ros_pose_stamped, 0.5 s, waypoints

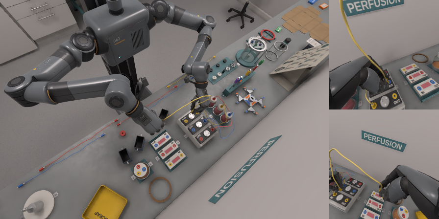R 578 -157 1177, 2 39 -92, 100 -3 1, 0, tips 17 39 123, 24 58 127, 6 31 113, -14 43 56. L 595 67 1012, 0 -41 -91, -100 4 -2, 0, tips 15 -37 123, 24 -56 127, 6 -43 120, -14 -43 56. Base. Camera 723 -299 1780, -27 29 -92, 63 77 6
right_pose: {position: {x: 0.5781, y: -0.1566, z: 1.1768}, orientation: {x: -0.702, y: -0.684, z: -0.145, w: 0.133}}
right_gripper: {position: 0.0000}
right_thumb: {thumb_x: 0.0174, thumb_y: 0.0388, thumb_z: 0.1230}
right_index: {index_x: 0.0245, index_y: 0.0585, index_z: 0.1270}
right_middle: {middle_x: 0.0056, middle_y: 0.0307, middle_z: 0.1133}
right_ring: {ring_x: -0.0135, ring_y: 0.0426, ring_z: 0.0561}
left_pose: {position: {x: 0.5947, y: 0.0672, z: 1.0117}, orientation: {x: 0.678, y: -0.705, z: 0.151, w: 0.145}}
left_gripper: {position: 0.0000}
left_thumb: {thumb_x: 0.0148, thumb_y: -0.0374, thumb_z: 0.1230}
left_index: {index_x: 0.0243, index_y: -0.0562, index_z: 0.1265}
left_middle: {middle_x: 0.0056, middle_y: -0.0427, middle_z: 0.1203}
left_ring: {ring_x: -0.0136, ring_y: -0.0430, ring_z: 0.0562}
base: {forward: 0.0000, left: 0.0000, turn_left: 0.000}

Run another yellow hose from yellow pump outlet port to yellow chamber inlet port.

right_pose: {position: {x: 0.5770, y: -0.1849, z: 1.0805}, orientation: {x: -0.706, y: -0.682, z: -0.140, w: 0.126}}
right_thumb: {thumb_x: 0.0256, thumb_y: 0.0807, thumb_z: 0.0970}
right_index: {index_x: 0.0215, index_y: 0.0137, index_z: 0.1011}
right_middle: {middle_x: 0.0056, middle_y: 0.0275, middle_z: 0.1104}
right_ring: {ring_x: -0.0134, ring_y: 0.0426, ring_z: 0.0560}
left_pose: {position: {x: 0.5937, y: 0.0687, z: 0.9405}, orientation: {x: 0.678, y: -0.705, z: 0.151, w: 0.144}}
left_thumb: {thumb_x: 0.0276, thumb_y: -0.0857, thumb_z: 0.0918}
left_index: {index_x: 0.0213, index_y: -0.0185, index_z: 0.1056}
left_middle: {middle_x: 0.0056, middle_y: -0.0272, middle_z: 0.1084}
left_ring: {ring_x: -0.0135, ring_y: -0.0431, ring_z: 0.0561}
